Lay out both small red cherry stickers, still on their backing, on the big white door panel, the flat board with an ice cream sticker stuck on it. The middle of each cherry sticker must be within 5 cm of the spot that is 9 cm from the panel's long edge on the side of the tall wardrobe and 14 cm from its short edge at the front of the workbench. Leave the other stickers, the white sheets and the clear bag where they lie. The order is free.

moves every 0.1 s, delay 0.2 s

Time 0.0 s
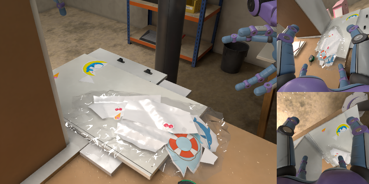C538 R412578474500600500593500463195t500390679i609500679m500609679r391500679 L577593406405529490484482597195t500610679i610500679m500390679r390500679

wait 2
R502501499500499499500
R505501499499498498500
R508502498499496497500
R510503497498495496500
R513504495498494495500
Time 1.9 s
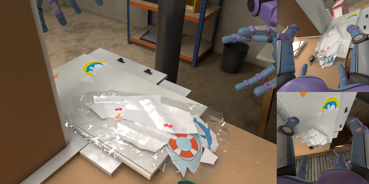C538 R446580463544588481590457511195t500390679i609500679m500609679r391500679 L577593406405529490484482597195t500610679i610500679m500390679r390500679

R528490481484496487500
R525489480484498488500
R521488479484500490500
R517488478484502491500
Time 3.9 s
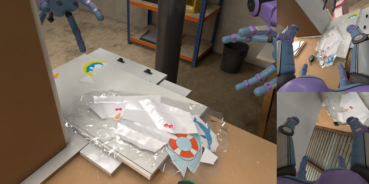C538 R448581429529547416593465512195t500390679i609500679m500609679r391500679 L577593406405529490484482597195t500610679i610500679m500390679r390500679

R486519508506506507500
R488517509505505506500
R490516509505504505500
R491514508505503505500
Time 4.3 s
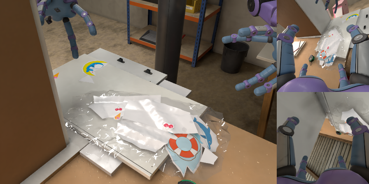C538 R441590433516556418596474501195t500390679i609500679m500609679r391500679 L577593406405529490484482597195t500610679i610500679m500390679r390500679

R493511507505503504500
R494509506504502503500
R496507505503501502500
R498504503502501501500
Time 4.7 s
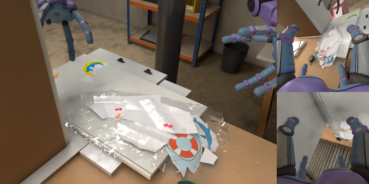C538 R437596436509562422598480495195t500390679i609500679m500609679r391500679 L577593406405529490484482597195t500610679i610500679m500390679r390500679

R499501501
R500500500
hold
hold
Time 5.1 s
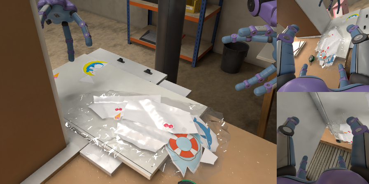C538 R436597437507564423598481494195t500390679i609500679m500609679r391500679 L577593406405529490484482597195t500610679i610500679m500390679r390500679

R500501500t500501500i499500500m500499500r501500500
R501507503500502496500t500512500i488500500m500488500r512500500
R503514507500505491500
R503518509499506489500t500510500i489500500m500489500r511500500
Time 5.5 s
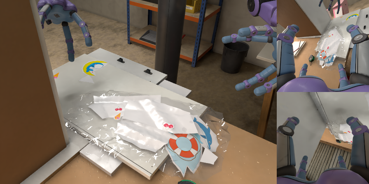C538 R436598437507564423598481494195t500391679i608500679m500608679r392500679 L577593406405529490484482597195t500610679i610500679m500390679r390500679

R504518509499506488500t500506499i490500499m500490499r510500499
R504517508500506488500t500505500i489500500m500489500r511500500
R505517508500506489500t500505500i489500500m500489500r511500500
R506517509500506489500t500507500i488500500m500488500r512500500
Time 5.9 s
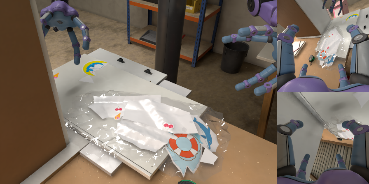C538 R438605441511561422592465485167t500405679i592500679m500592679r408500679 L577593406405529490484482597195t500610679i610500679m500390679r390500679

R506516509500506489500t500508500i489500500m500489500r511500500
R506516509500506489500t500509500i489500500m500489500r511500500
R506515508500505489500t500509500i488500500m500488500r512500500
R506509502500503494500t500509500i488500500m500488500r512500500
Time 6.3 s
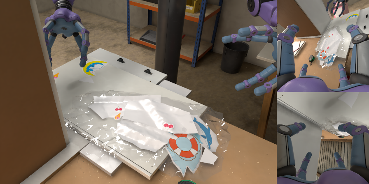C538 R440612445514559421584450478145t500414679i578500679m500578679r422500679 L577593406405529490484482597195t500610679i610500679m500390679r390500679

R509503495500499500500t500509500i488500500m500488500r512500500
R512500492501497502500t500509500i495500500m500495500r505500500
R512501492501497502500t500509500i495500500m500495500r505500500
R512501491500497502500t500511500i496500500m500496500r504500500
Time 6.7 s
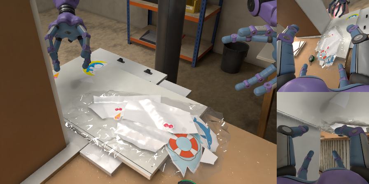C538 R444615445516558420580445476120t500425679i565500679m500565679r435500679 L577593406405529490484482597195t500610679i610500679m500390679r390500679

R515501489500496503500t500502499i496500499m500496499r504500499
R519500486501495504500t500512498i480500496m500480496r520500496
R521500484501495504500t500505500i499500500m500499500r501500500
R522501483501495504500
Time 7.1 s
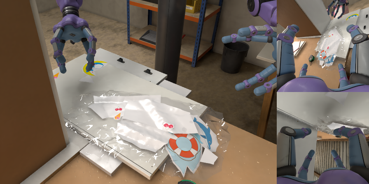C538 R450615440518560422583449480106t500434678i560500679m500560679r440500679 L577593406405529490484482597195t500610679i610500679m500390679r390500679

R524502481501494505500
R528502479501493506500
R531501477501492506500
R534501475502492507500
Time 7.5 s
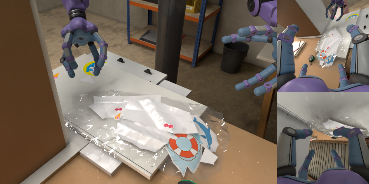C538 R460616433520562424588455487099t500440679i559500679m500559679r441500679 L577593406405529490484482597195t500610679i610500679m500390679r390500679

R538502472502491508500
R542503470502490508500
R544503469502489509500
R545503468502489509500
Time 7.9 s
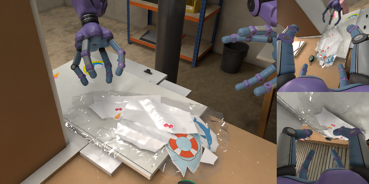C538 R475617421524566429594465498100t500440679i560500679m500559679r440500679 L577593406405529490484482597195t500610679i610500679m500390679r390500679

R546503468502489509500
R546504469502489509500
R547504469502489510500
R547504469502489510500
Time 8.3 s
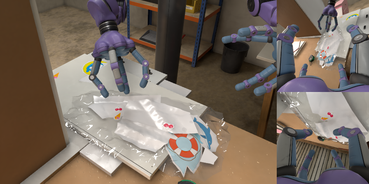C538 R494619408526572435596477514100t500440679i560500679m500560679r440500679 L577593406405529490484482597195t500610679i610500679m500390679r390500679

R546505469502489509500
R545505470502489509500
R545506470501489509500
R541505473501490508500
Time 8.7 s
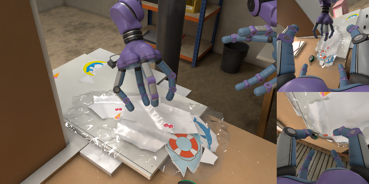C538 R514621395526578443595490530100t500440679i560500679m500560679r440500679 L577593406405529490484482597195t500610679i610500679m500390679r390500679

R534505478501492507500
R522503485501495505500
hold
R499501498
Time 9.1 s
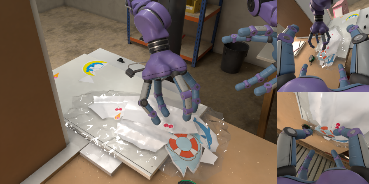C538 R531623384525582449590500544100t500440679i560500679m500560679r440500679 L577593406405529490484482597195t500610679i610500679m500390679r390500679

hold
hold
hold
hold
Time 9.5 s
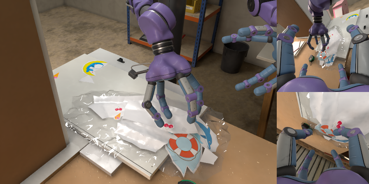C538 R532623383525582449590500544100t500440679i560500679m500560679r440500679 L577593406405529490484482597195t500610679i610500679m500390679r390500679

R499501500
hold
hold
hold
R501514497
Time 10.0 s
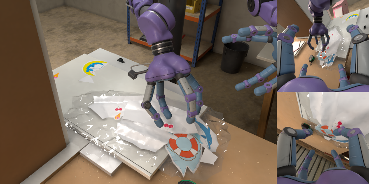C538 R532623383525582449590500544100t500440679i560500679m500560679r440500679 L577593406405529490484482597195t500610679i610500679m500390679r390500679

R502527494
R502526495
R500515498499500500500
R500508500
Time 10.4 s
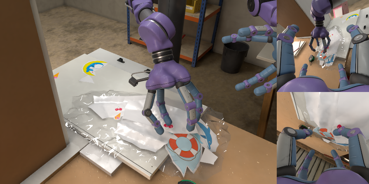C538 R532631382525582449590500544100t500440679i560500679m500560679r440500679 L577593406405529490484482597195t500610679i610500679m500390679r390500679

R500507501
R500503500
hold
hold
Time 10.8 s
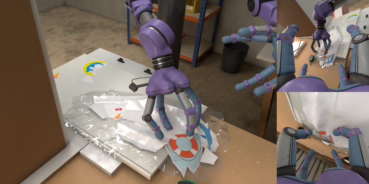C538 R532634382525582448590501544100t500440679i558500679m500560679r440500679 L577593406405529490484482597195t500610679i610500679m500390679r390500679

R500498500
R500496500i502500501
hold
R499499501i501500500
R494499505500501500500
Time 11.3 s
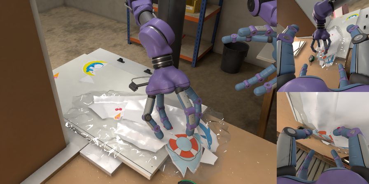C538 R532633381525582448590501544100t500440679i559500679m500560679r440500679 L577593406405529490484482597195t500610679i610500679m500390679r390500679

R489500510500502500500
R487500512500502500500
R488501512500502500500
R493500507
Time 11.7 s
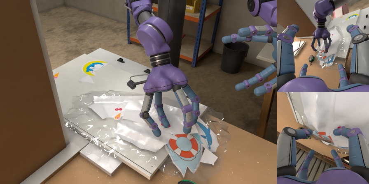C538 R530633384524582448591501542100t500440679i560500679m500560679r440500679 L577593406405529490484482597195t500610679i610500679m500390679r390500679

R497501503
hold
R500500500
hold
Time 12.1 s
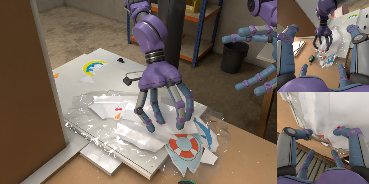C538 R527633387523582447591500541100t500440679i560500679m500560679r440500679 L577593406405529490484482597195t500610679i610500679m500390679r390500679

hold
R501500500
R502500500
hold
hold
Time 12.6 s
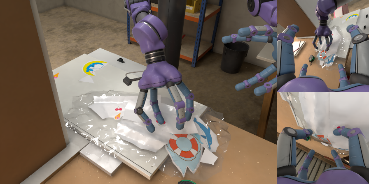C538 R527633387523582447591500541100t500440679i560500679m500560679r440500679 L577593406405529490484482597195t500610679i610500679m500390679r390500679

hold
R494500504500501500500
R489500509500503500500
R486501512500503500500
R487501511500503500500
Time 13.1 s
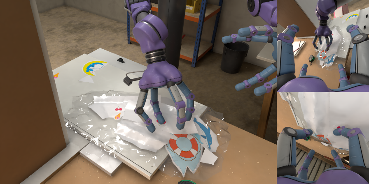C538 R526633387523582447592501540100t500440679i560500679m500560679r440500679 L577593406405529490484482597195t500610679i610500679m500390679r390500679

R487501511500503500500
R487500511500503500500
R486501512500503500500
R487500511500503500500
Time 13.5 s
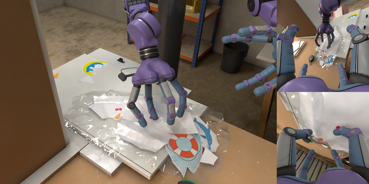C538 R521633392520582446593501536100t500440679i560500679m500560679r440500679 L577593406405529490484482597195t500610679i610500679m500390679r390500679

R492500507
hold
Ri499500500
hold
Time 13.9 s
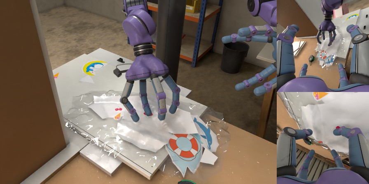C538 R516633397518582445595501532100t500440679i560500679m500560679r440500679 L577593406405529490484482597195t500610679i610500679m500390679r390500679

R500500501
R495501505500501500500
R490501510500502500500
R487501512500503500500
R487501512500503500500
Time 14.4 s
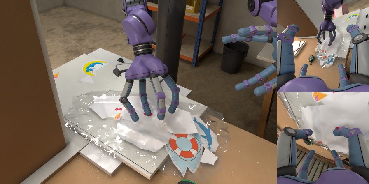C538 R515633398518582445595501532100t500440679i560500679m500560679r440500679 L577593406405529490484482597195t500610679i610500679m500390679r390500679

R486500512500503500500
R486500512501503500500
R486500512501503500500
R487500511500503500500
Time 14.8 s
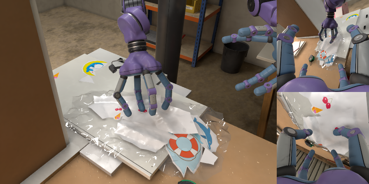C538 R509633403516582444596500528100t500440679i560500679m500560679r440500679 L577593406405529490484482597195t500610679i610500679m500390679r390500679

R492500507
hold
hold
hold
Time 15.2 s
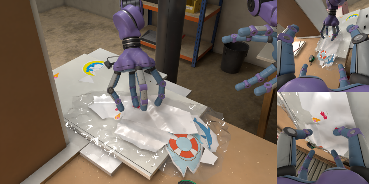C538 R504633407514582444597500524100t500440679i560500679m500560679r440500679 L577593406405529490484482597195t500610679i610500679m500390679r390500679

R496500503500501500500 L493504501500499497500t500494500i494500500m500506500r506500500
R492500506 L486509501500499494500t500488500i488500500m500512500r512500500
R490500508500502500500 L479513502499499492500t500489500i488500500m500512500r512500500
R490500507500502500500 L475516501499498490500t500491500i489500500m500511500r511500500
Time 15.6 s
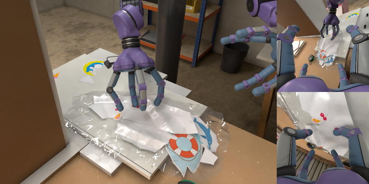C538 R503633408513582444597500523100t500440679i560500679m500560679r440500679 L576595407406532489483482597192t500606679i606500679m500394679r394500679

R490500507500502500500 L473518502500498489500t500494500i489500500m500511500r511500500
R490500507500502500500 L473518502500498488500t500495500i489500500m500511500r511500500
R490500506500502500500 L474518502499498488500t500495500i489500500m500511500r511500500
R489500506500502500500 L473518502499498489500t500493500i489500500m500511500r511500500
